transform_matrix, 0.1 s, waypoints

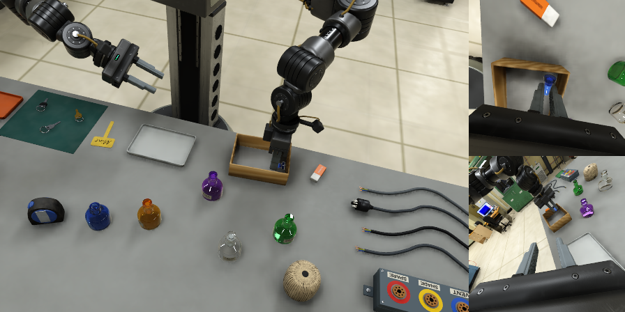R 479 218 990, -22 89 -39, 92 6 -38, 36. L 458 572 848, 14 3 -99, 96 22 14, 12. Camera 1121 701 1613, -62 -23 -75, -43 90 8
right matrix: 0.318 0.921 -0.223 0.479 0.443 0.063 0.894 0.218 0.838 -0.383 -0.388 0.990; gripper: 0.036
left matrix: -0.224 0.965 0.139 0.458 0.974 0.223 0.028 0.572 -0.004 0.142 -0.990 0.848; gripper: 0.012

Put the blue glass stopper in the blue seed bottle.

right matrix: 0.311 0.925 -0.219 0.480 0.452 0.058 0.890 0.219 0.836 -0.376 -0.400 0.991
left matrix: 0.018 0.985 0.170 0.452 1.000 -0.013 -0.028 0.557 -0.025 0.170 -0.985 0.898; gripper: 0.000
